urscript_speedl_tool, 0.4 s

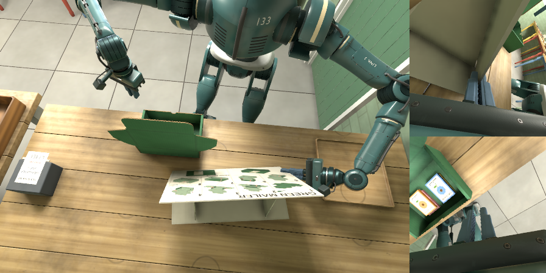R -245 657 459, 0 100 0, -88 0 48, 12. L 298 759 197, -83 50 24, -5 -51 86, 3. Base. Camera 829, 2 91 40, 100 -2 0

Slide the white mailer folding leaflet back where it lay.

speedl(in_tool([0.000, 0.000, 0.000, 0.00, 0.00, 0.00]), a=5) # right
rq_move(228) # right
speedl(in_tool([-0.008, -0.009, -0.020, -0.02, -0.01, 0.02]), a=5) # left
rq_move(246) # left
set_base([0.000, 0.000, 0.000])
